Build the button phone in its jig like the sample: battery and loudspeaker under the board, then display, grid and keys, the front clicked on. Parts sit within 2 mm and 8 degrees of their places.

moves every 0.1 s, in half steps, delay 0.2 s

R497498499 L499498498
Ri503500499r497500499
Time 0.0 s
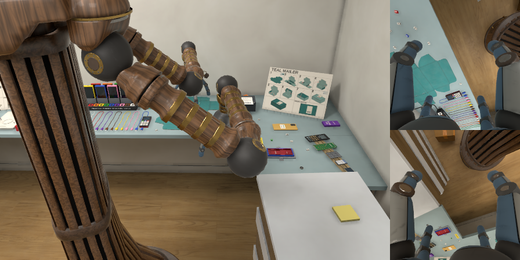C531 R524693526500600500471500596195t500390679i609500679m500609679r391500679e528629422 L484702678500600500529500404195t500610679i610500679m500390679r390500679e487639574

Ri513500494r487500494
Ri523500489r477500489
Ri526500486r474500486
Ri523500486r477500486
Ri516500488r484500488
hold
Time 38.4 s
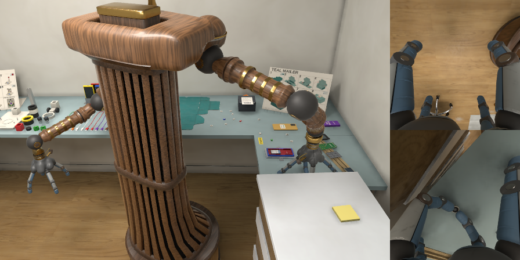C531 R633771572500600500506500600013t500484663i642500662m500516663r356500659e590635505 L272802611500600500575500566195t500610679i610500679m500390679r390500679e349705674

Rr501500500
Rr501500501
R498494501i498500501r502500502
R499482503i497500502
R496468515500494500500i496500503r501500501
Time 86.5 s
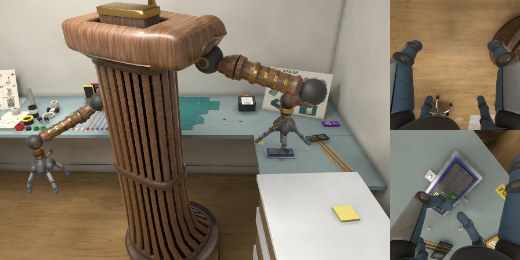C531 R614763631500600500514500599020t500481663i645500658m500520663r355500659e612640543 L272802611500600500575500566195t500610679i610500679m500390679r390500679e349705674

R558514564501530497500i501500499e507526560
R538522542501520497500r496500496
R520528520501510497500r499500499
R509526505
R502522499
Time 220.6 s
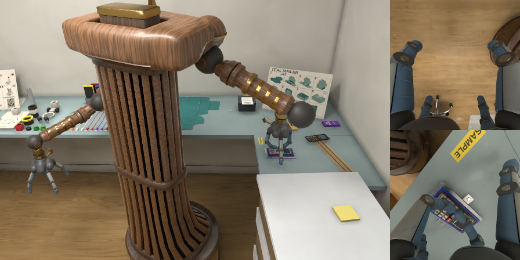C531 R606766626500600505600500493003t500489663i636500666m500511663r363500665e598656527 L272802611500600500575500566195t500610679i610500679m500390679r390500679e349705674

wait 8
Ri503500498m500499499
Rt500501500i501500499m500499500
Rt500499500i501500500m500501500
Rt500498500i499500501m500502500
R500498500t500497500m500503500
R500494500t500496500m500504500
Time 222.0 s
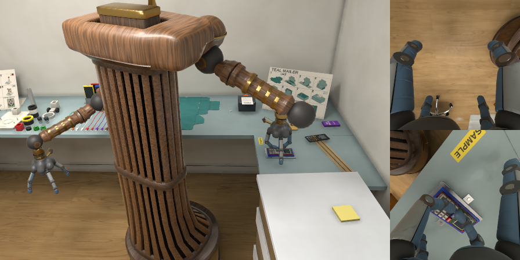C531 R606766626500600505600500493003t500489663i637500665m500511663r363500665e598656527 L272802611500600500575500566195t500610679i610500679m500390679r390500679e349705674

R498490501t500494500i502500499m500507500r498500498
R495488504t500492500i506500495m500508500r495500496
R484490524498500501500i507500494r493500494
R471496550r494500495
R453500582496498500500i505500496r496500496e526528580
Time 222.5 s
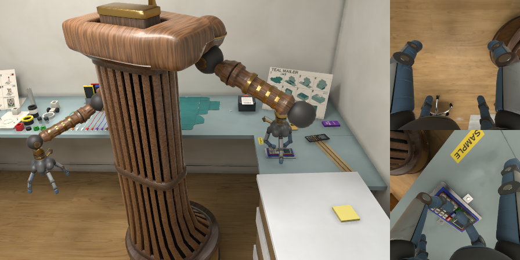C531 R606765627500600505600500493013t500484663i637500665m500516662r362500665e598656527 L272802611500600500575500566195t500610679i610500679m500390679r390500679e349705674

R441500604494498501500i505500496r497500498e532532608
R434500614494496501500i505500496e527538626
R433500617493496499500e519538634
R430498616491496500500e513532645
R430498616489494500500e505526651
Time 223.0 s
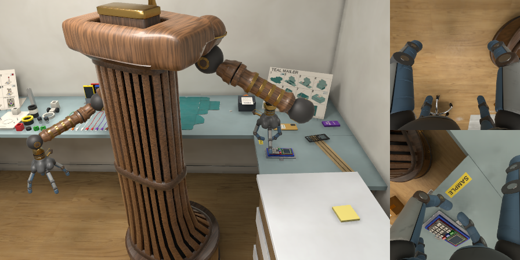C531 R593764649499600500600501495023t500478663i644500659m500521663r354500658e605664550 L272802611500600500575500566195t500610679i610500679m500390679r390500679e349705674

R433500612489494500500e495522648
R434500609491494500500e478530640
R436498609493496499500e465530635
R434498608493496499500e461516635
R434498609493496499500e457504637
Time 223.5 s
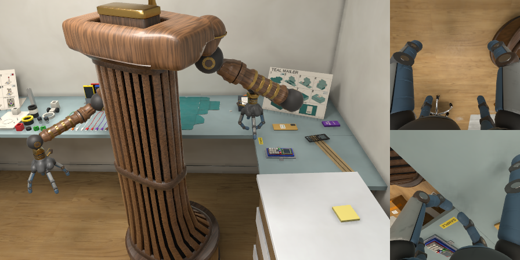C531 R577764678499600490600501499023t500478663i646500658m500521663r354500658e605671591 L272802611500600500575500566195t500610679i610500679m500390679r390500679e349705674

R435500611496496500500e445508629
R443500599e443508605
R454498579500498500500
R471498550
R488498523
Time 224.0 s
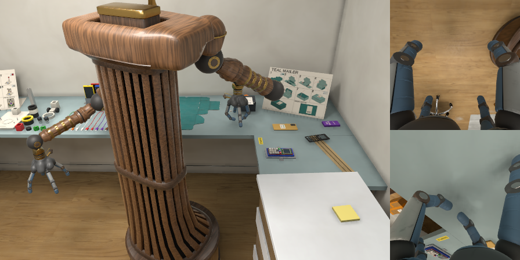C531 R558764709500598482600501502024t500478663i646500658m500521663r354500658e591674627 L272802611500600500575500566195t500610679i610500679m500390679r390500679e349705674

R500504504
R503512497502500499500
R503512497
R499506498
R501504497
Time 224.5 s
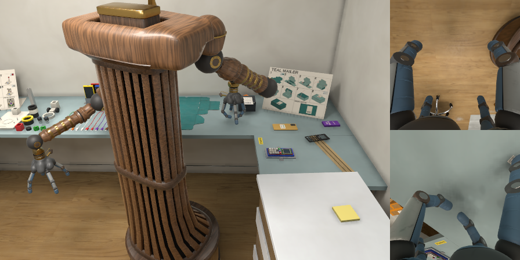C531 R553765718500598482600500503024t500478663i646500658m500521663r354500658e586675634 L272802611500600500575500566195t500610679i610500679m500390679r390500679e349705674

hold
Ri498500502
Ri497500502
hold
R497500493i498500502
